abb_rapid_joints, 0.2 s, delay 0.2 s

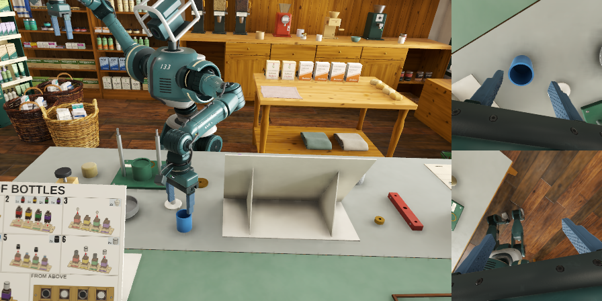R joints -13 142 42 79 -40 112 -154, 373 -303 464, 0 0 -100, 0 -100 0, 110. L joints 108 64 -122 58 106 -81 -8, 488 564 93, 0 -1 -100, 2 -100 1, 74. Torso joints 389. Base. Camera 975 1160 688, -67 -58 -47, -67 75 3
T_ROB_R: MoveAbsJ [-12.9,142.1,41.6,79.3,-39.9,111.7,-154.5], vmax, fine, tool0;
T_ROB_R: g_MoveTo 110.0;
T_ROB_L: MoveAbsJ [108.4,64.0,-122.2,58.3,105.6,-81.2,-8.1], vmax, fine, tool0;
T_ROB_L: g_MoveTo 74.0;
Set_torso [389.0];
Set_base [0.0,0.0,0.0];

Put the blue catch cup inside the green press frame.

T_ROB_R: MoveAbsJ [-12.9,142.2,41.6,79.2,-39.8,111.7,-154.5], vmax, fine, tool0;
T_ROB_L: MoveAbsJ [107.5,64.1,-122.1,57.9,105.6,-80.3,-8.6], vmax, fine, tool0;
Set_base [-0.2,0.1,0.0];
